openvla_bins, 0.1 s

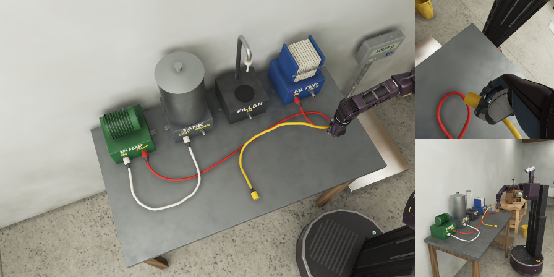R 527 -56 1489, -20 -19 96, 28 93 24, 17, tips 13 24 104, 19 56 105, 5 51 105, -8 36 47, -18 35 43. Base. Camera 1488, -3 -41 -91

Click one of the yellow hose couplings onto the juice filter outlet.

129 123 133 138 122 109 7 128 128 128 128 128 128 128 128 128 128 128 128 128 128 128 128 128 128
